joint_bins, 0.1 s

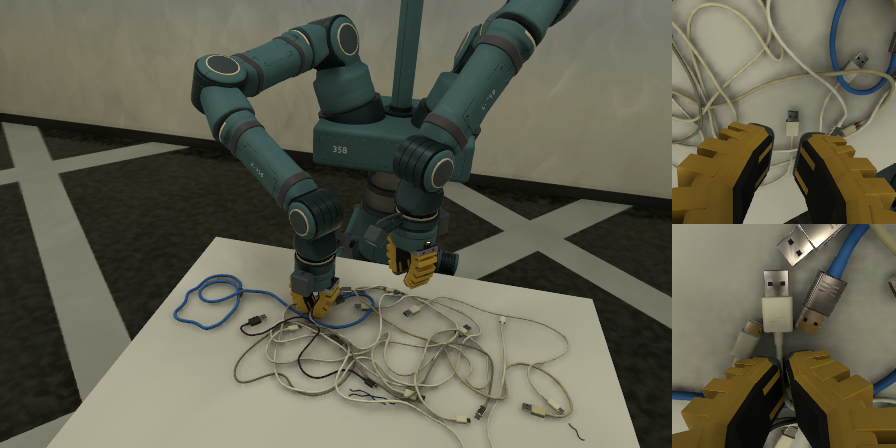R joints 25 82 50 84 -89 69 -110, 599 -68 12, 0 -1 -100, 21 98 -1, 0. L joints -2 54 9 92 -40 45 -10, 590 89 118, 0 0 -100, -74 -67 0, 16. Torso joints 107. Camera 1243 102 611, -83 -18 -53, -23 97 3

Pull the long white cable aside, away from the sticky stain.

128 128 128 127 128 128 128 0 128 128 128 128 128 128 128 41 128
